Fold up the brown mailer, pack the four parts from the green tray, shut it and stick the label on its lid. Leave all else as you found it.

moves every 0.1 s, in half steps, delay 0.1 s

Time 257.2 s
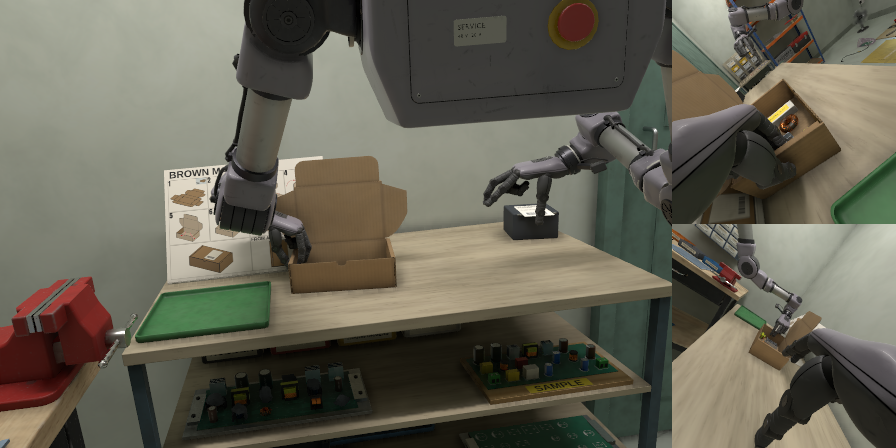C515 R591570514459591506410459514096t515488623i526606624m505606626r489540566l473538560e632551432 L467595526514599500401514502006t515465624i521444625m505444625r489459566l473462559e458543453

Lt503476490r500500497
Lr500500497l500500498
Li499513495r500500497l500500498
Lr500500497l500500498
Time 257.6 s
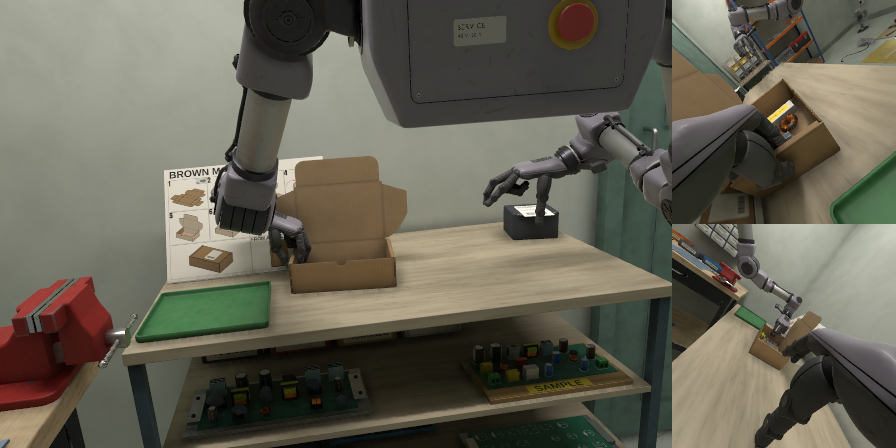C515 R591570514459591506410459514096t515488623i526606624m505606626r489540566l473538560e632551432 L467595525514599499401514502004t515463624i521444625m505444625r489459562l473462556e458543453

hold
Lr500499497l500499498
hold
L504500502
L510500504i499513494r500499499l500499498
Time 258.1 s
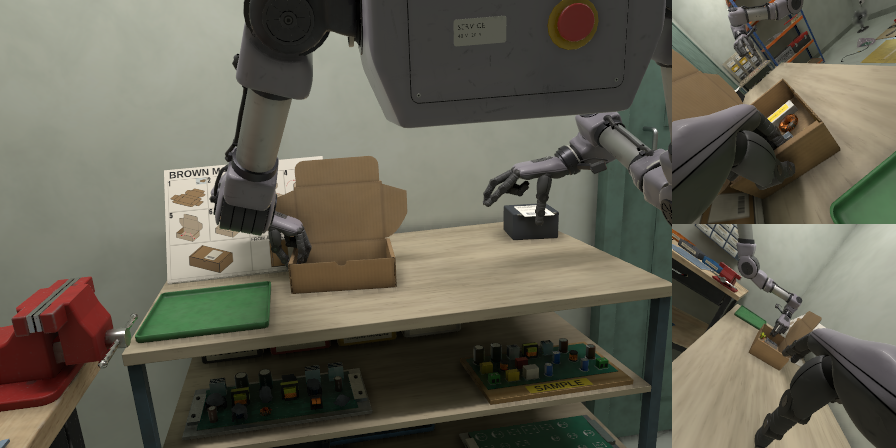C515 R591570514459591506410459514096t515488623i526606624m505606626r489540566l473538560e632551432 L467595525514599499401514502004t515463624i521444626m505444625r488459557l473461553e458543453

L522500504
L534498506
L548498506
L556500508
